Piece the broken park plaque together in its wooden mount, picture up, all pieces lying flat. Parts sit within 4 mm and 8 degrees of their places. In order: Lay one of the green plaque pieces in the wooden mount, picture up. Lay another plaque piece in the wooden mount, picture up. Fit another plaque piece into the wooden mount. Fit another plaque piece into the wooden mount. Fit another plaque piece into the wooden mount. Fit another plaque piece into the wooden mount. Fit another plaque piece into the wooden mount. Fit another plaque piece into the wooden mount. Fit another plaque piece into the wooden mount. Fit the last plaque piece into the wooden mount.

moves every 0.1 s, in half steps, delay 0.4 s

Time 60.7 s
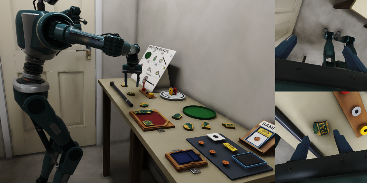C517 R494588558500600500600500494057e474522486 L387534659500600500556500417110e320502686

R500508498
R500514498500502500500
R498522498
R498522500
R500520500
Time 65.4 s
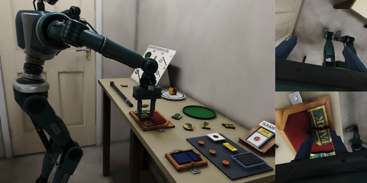C517 R512593461500600501405500469045e443510450 L387534659500600500556500417110e320501686

R500508500
R498506498
R498502498
R498500498
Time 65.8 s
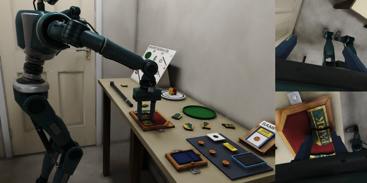C517 R512595461500600501405500469045e443510450 L387534659500600500556500417110e320501686

hold
hold
R500500500
hold
hold
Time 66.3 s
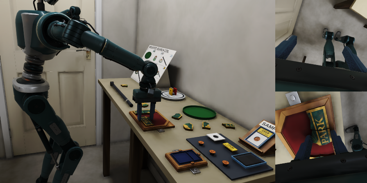C517 R512596461500600501405500469045e444511451 L387534659500600500556500417110e320501686

R500500500500500500510
R500500500500500500506
hold
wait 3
R500486500
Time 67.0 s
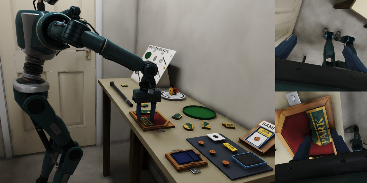C517 R512596461500600501405500469051e444511451 L387534659500600500556500417110e320501686

R499468504500498500500
R496442518500488500500
R492426539500476500503
R486426569500456500500
R483438596500438500500
R478462620500424500500
